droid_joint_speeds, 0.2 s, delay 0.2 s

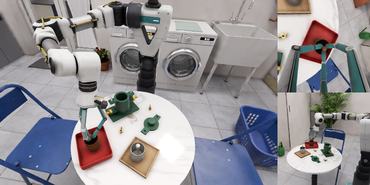R joints 91 37 -85 91 -110 78 -74, 670 -93 93, 34 4 -94, 61 -77 18, 11, tips 0 -11 198, 10 7 199, -12 7 199. Torso joints 248. Camera 911 157 594, -73 -18 -65, -27 96 4

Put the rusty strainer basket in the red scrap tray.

[0.00, 0.00, 0.00, 0.00, 0.00, 0.00, 0.00, 1.00, 0.000, 0.000, 0.000, 0.000, 0.000, 0.000, 0.000, 0.000, 0.000, 0.000]
